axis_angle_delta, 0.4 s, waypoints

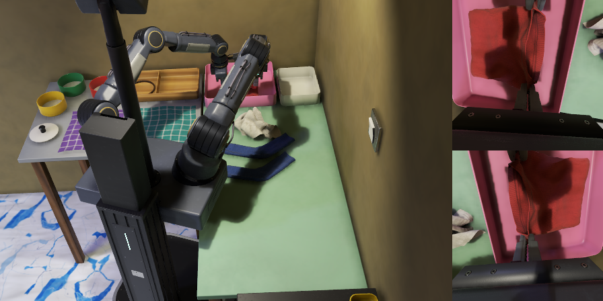R 683 -171 82, 15 10 -98, 93 32 18, 3. L 636 -40 81, 18 1 -98, -93 -32 -17, 3. Base. Camera -1040 -708 1368, 68 28 -68, 33 -94 -6

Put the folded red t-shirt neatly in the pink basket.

right position: -1.3 -0.5 -1.4; rotation: 0.24 -0.97 -0.03 1.8; gripper: 0.2
left position: -1.3 -0.4 -1.4; rotation: 0.27 -0.96 -0.03 1.9; gripper: 0.1
base: 0.0 0.0 0.0
